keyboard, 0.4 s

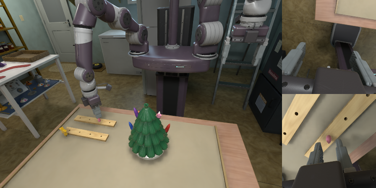R -259 479 553, 0 100 0, -57 0 82, 30. L 358 229 525, -1 100 0, -95 -1 30, 94. Base. Camera 1404, -4 56 83, 100 7 0

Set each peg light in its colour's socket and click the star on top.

R> d1 f25 s1
